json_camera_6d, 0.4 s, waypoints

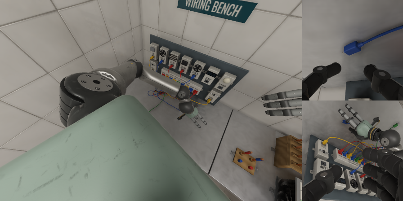R 392 12 317, -25 17 95, -96 7 -26, 27, tips 0 -23 145, 23 21 146, 0 21 146, -23 21 146. L 302 90 730, 50 25 83, -44 -75 49, 30, tips 0 24 145, 23 -101 130, 0 -23 147, -23 -103 129. Base. Camera 1573, 0 -54 -84
{"right": {"position": [0.392, 0.012, 0.317], "rotation": [0.114, 0.983, -0.147, -0.962, 0.073, -0.261], "gripper": 0.027, "thumb": [0.000, -0.023, 0.145], "index": [0.023, 0.021, 0.146], "middle": [0.000, 0.021, 0.146], "ring": [-0.023, 0.021, 0.146]}, "left": {"position": [0.302, 0.090, 0.730], "rotation": [-0.749, 0.608, 0.264, -0.438, -0.753, 0.490], "gripper": 0.030, "thumb": [0.000, 0.024, 0.145], "index": [0.023, -0.101, 0.130], "middle": [0.000, -0.023, 0.147], "ring": [-0.023, -0.103, 0.129]}, "base": [0.000, 0.000, 0.000]}

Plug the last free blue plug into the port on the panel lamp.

{"right": {"position": [0.391, 0.012, 0.317], "rotation": [0.114, 0.983, -0.147, -0.963, 0.073, -0.261], "gripper": 0.027, "thumb": [0.000, -0.023, 0.144], "index": [0.023, 0.022, 0.147], "middle": [0.000, 0.022, 0.147], "ring": [-0.023, 0.022, 0.147]}, "left": {"position": [0.303, 0.090, 0.733], "rotation": [-0.787, 0.533, 0.310, -0.333, -0.791, 0.513], "gripper": 0.027, "thumb": [0.000, 0.023, 0.145], "index": [0.023, -0.104, 0.128], "middle": [0.000, -0.021, 0.147], "ring": [-0.023, -0.103, 0.129]}, "base": [0.000, 0.000, -0.001]}
